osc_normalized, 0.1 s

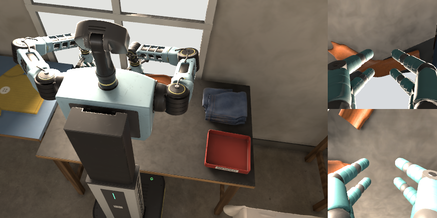R 454 5 881, 0 0 -100, -67 -74 0, 40, tips 19 -28 131, 19 28 131, -19 28 131, -19 -28 131. L 498 281 881, 0 0 -100, 17 98 0, 27, tips 19 22 131, 19 -22 131, -19 -22 131, -19 21 131. Base. Camera -535 -249 2048, 57 6 -82, 13 -99 2

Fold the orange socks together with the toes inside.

[0.000, 0.000, 0.000, 0.000, 0.000, 0.000, 0.27, 0.000, 0.000, 0.000, 0.000, 0.000, 0.000, 0.000, 0.000, 0.000, 0.000, 0.000, 0.000, 0.000, 0.000, 0.000, 0.000, 0.000, 0.000, 0.51, 0.000, 0.000, 0.000, 0.000, 0.000, 0.000, 0.000, 0.000, 0.000, 0.000, 0.000, 0.000, 0.021, 0.112, 0.001]
